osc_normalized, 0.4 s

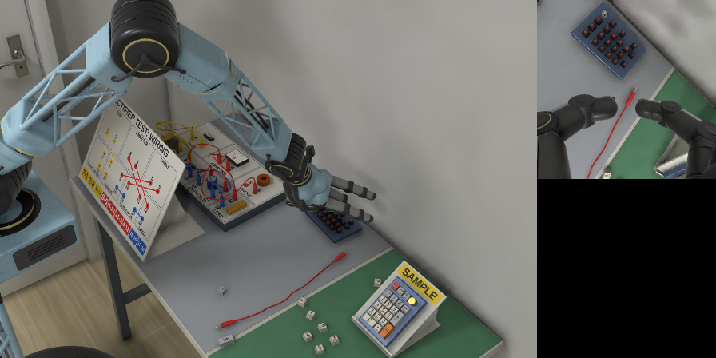R 731 -327 156, 48 -1 -88, 49 -82 28, 19, tips 0 -22 158, 30 125 157, 0 20 160, -30 125 157. Base. Camera -204 -1207 1358, 49 58 -65, 76 -64 1

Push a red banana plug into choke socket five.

[0.038, -0.172, -0.245, 0.129, -0.213, -0.394, 0.75, 0.000, 0.000, 0.000, 0.000, 0.000, 0.000, 0.000, 0.000, 0.000, 0.000, 0.000, 0.000, 0.000, 0.000, 0.000]
